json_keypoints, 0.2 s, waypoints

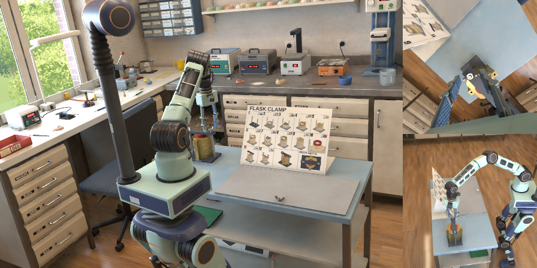R 589 283 186, 0 0 -100, -95 30 0, 54. Base. Camera -885 -972 893, 69 62 -36, 62 -77 -13
{"arm": {"points": [589.3, 283.6, 305.9, 624.4, 271.9, 185.8, 553.4, 294.4, 186.0]}, "base": [0.0, 0.0, 0.000]}

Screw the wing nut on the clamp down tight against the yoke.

{"arm": {"points": [590.4, 286.7, 307.9, 625.4, 275.1, 187.8, 554.4, 297.5, 188.0]}, "base": [-0.1, 0.0, 0.000]}
